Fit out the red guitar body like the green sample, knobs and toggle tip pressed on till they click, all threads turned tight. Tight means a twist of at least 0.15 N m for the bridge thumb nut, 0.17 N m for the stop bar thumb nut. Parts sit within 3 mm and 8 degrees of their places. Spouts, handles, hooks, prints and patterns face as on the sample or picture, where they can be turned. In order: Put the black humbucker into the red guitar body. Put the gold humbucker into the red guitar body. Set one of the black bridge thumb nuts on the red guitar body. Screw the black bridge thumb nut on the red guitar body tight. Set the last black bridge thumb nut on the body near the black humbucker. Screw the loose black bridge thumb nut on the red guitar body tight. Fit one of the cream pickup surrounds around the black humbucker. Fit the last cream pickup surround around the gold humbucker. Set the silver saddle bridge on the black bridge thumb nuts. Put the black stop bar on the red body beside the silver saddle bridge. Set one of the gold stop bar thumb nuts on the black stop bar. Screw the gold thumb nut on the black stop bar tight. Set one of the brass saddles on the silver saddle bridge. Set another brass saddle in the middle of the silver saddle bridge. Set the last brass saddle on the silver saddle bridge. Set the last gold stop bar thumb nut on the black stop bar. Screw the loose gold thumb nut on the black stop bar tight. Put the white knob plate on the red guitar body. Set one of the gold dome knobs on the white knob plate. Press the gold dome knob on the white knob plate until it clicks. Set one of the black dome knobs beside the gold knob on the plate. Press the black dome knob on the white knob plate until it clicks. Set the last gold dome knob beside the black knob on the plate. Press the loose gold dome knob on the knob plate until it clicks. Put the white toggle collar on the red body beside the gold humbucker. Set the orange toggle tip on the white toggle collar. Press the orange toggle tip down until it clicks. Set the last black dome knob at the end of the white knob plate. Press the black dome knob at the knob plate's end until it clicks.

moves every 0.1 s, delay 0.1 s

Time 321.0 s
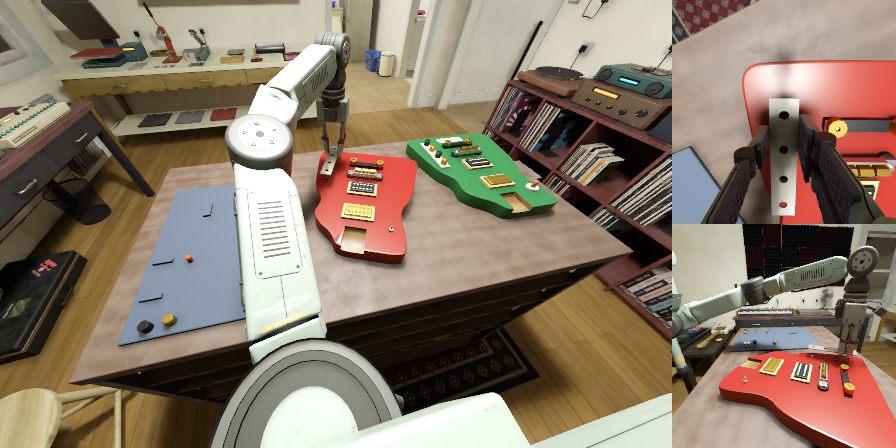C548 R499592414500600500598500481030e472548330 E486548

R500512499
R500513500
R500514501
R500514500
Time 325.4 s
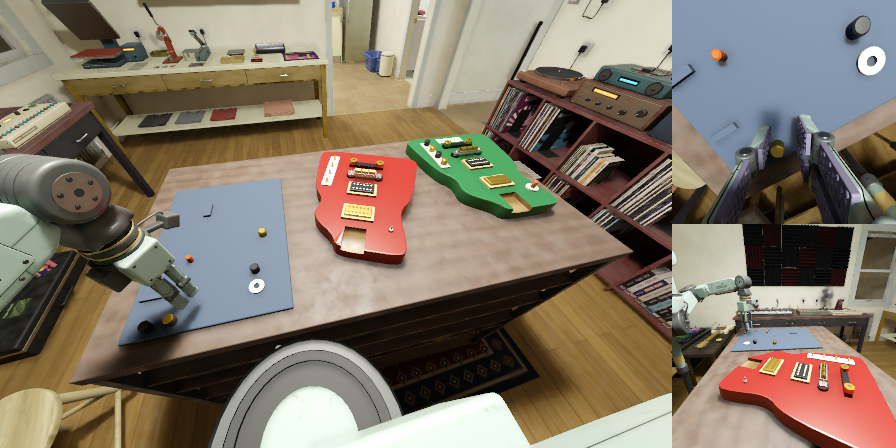C548 R425599296500600500594500466029e420555207 E486548

R493500489e508495489
Re503496496
R499500499
hold
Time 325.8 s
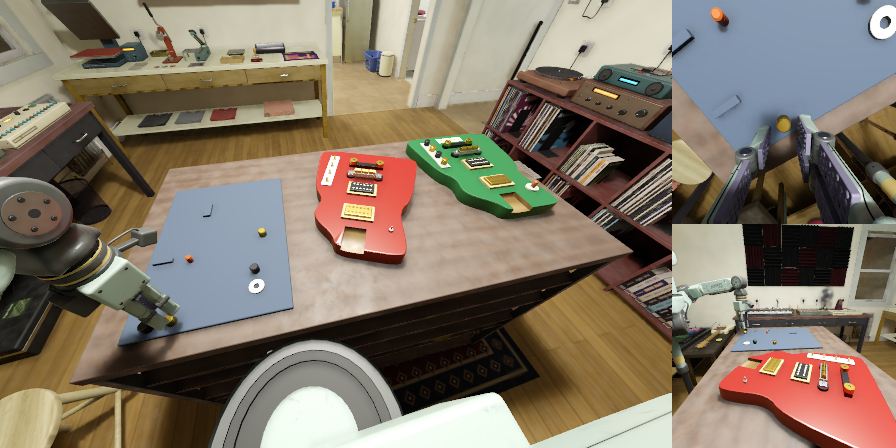C548 R421599289500600500594500465029e424554200 E486548

R500500500
R500501500
R499503500
R499507499
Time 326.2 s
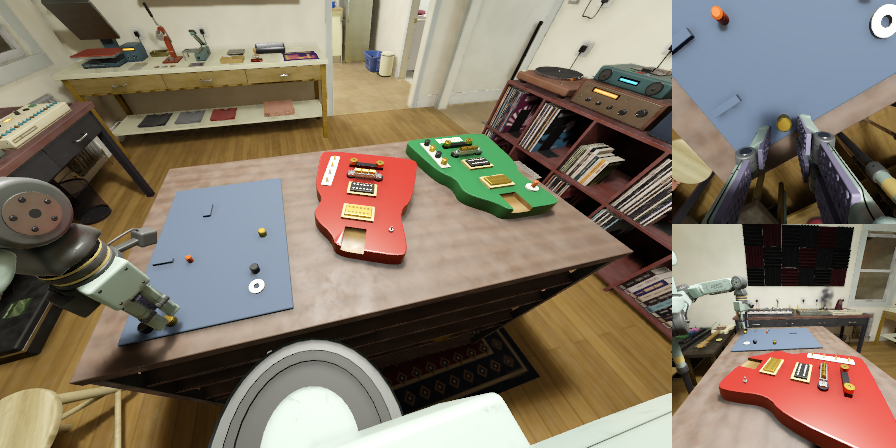C548 R421600289500600500594500465029e424554200 E486548

R500512500
R500516500
R500518500
R500515500
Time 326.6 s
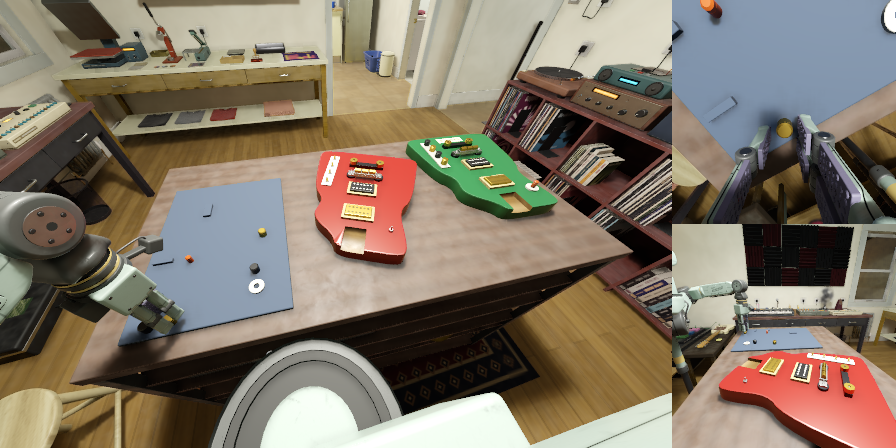C548 R420605289500600499594500465029e423556200 E486548

R500509500
R500504500
hold
hold
